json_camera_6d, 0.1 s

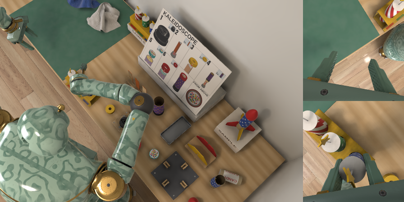R -309 -66 1427, -6 1 100, 98 -18 6, 37. L -573 -285 1426, 40 36 84, -8 93 -36, 60. Base. Camera 1416, -1 -36 -93
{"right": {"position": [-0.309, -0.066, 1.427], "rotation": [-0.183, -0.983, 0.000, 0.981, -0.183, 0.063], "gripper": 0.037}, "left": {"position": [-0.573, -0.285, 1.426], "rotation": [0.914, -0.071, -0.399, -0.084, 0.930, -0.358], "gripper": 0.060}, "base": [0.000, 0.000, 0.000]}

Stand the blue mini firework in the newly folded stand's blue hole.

{"right": {"position": [-0.309, -0.057, 1.447], "rotation": [-0.183, -0.983, 0.000, 0.981, -0.183, 0.063], "gripper": 0.052}, "left": {"position": [-0.573, -0.285, 1.426], "rotation": [0.914, -0.071, -0.399, -0.084, 0.930, -0.358], "gripper": 0.060}, "base": [0.000, 0.000, 0.000]}
